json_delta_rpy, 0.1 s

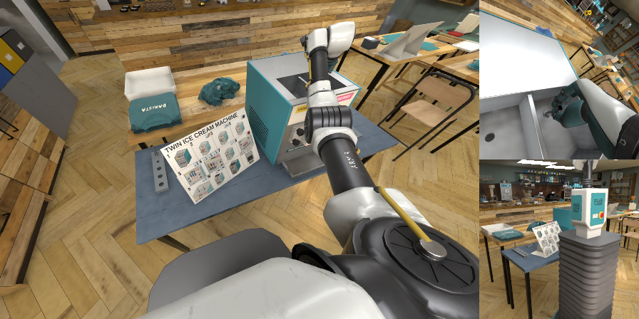R 628 -592 1092, 5 -3 -100, 73 -68 6, 4, tips 16 37 124, 24 55 126, 6 57 125, -10 43 56, -22 42 51. Base. Head -20 52. Camera 78 -31 1451, 56 -21 -80, -34 -94 1

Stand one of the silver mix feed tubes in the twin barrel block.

{"arm": {"position": {"x": -0.1, "y": 0.2, "z": -0.5}, "grip": 0.00, "thumb": {"thumb_x": -0.1, "thumb_y": -5.2, "thumb_z": 1.7}, "index": {"index_x": 1.0, "index_y": 2.8, "index_z": 1.2}, "middle": {"middle_x": 0.3, "middle_y": 3.6, "middle_z": 1.4}}}
